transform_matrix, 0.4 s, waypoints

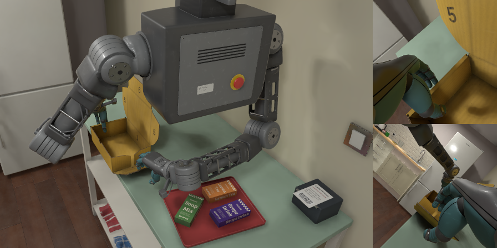R 64 157 114, 52 7 -85, 81 28 52, 49, tips 15 15 124, 21 79 125, 4 79 125, -13 79 122. L 497 172 61, -10 -7 -99, -96 28 7, 46, tips 15 -16 124, 21 -76 125, 5 -77 125, -12 -77 121. Base. Camera -738 481 865, 73 -43 -53, -48 -87 5
right matrix: -0.274 0.808 0.522 0.064 0.958 0.277 0.074 0.157 -0.085 0.520 -0.850 0.114; gripper: 0.049; thumb: 0.015 0.015 0.124; index: 0.021 0.079 0.125; middle: 0.004 0.079 0.125; ring: -0.013 0.079 0.122
left matrix: -0.269 -0.958 -0.098 0.497 -0.959 0.276 -0.071 0.172 0.095 0.075 -0.993 0.061; gripper: 0.046; thumb: 0.015 -0.016 0.124; index: 0.021 -0.076 0.125; middle: 0.005 -0.077 0.125; ring: -0.012 -0.077 0.121
base: 0.000 0.000 0.000

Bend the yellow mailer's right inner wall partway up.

right matrix: -0.275 0.807 0.523 0.064 0.958 0.278 0.076 0.157 -0.084 0.522 -0.849 0.114; ring: -0.012 0.079 0.122
left matrix: -0.233 -0.960 -0.153 0.494 -0.968 0.244 -0.056 0.171 0.091 0.135 -0.987 0.057; gripper: 0.034; thumb: 0.015 -0.022 0.124; index: 0.021 -0.070 0.125; middle: 0.004 -0.071 0.125; ring: -0.012 -0.069 0.121
